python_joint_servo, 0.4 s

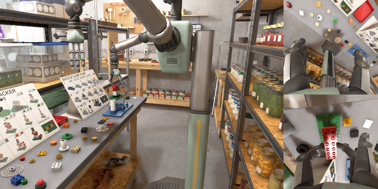R joints 97 43 -121 68 -69 15 -62, 598 -411 113, -4 -1 -100, -100 3 4, 25, tips 0 -23 144, 23 84 143, 0 20 145, -23 78 145. L joints 155 52 -143 107 -84 34 -108, 464 387 398, 0 -1 -100, 54 -84 0, 126, tips 0 76 145, 23 -74 147, 0 -74 147, -23 -74 147. Torso joints 812. Base. Camera -94 1280 502, 25 -93 -25, -96 -26 1
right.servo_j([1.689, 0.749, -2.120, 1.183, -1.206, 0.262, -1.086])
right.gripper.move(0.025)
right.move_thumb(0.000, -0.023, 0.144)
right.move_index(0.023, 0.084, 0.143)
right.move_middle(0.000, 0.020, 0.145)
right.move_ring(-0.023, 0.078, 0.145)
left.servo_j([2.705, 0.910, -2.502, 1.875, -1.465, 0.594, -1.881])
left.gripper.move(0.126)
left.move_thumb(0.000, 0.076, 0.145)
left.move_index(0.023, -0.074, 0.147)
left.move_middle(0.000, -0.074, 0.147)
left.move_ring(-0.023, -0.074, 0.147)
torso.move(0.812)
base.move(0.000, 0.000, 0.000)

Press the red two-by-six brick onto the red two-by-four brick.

right.servo_j([1.652, 0.725, -2.129, 1.132, -1.191, 0.276, -1.104])
right.gripper.move(0.010)
right.move_thumb(0.000, 0.001, 0.134)
right.move_index(0.023, 0.090, 0.139)
right.move_middle(0.000, -0.016, 0.126)
left.servo_j([2.698, 0.903, -2.501, 1.869, -1.461, 0.596, -1.880])
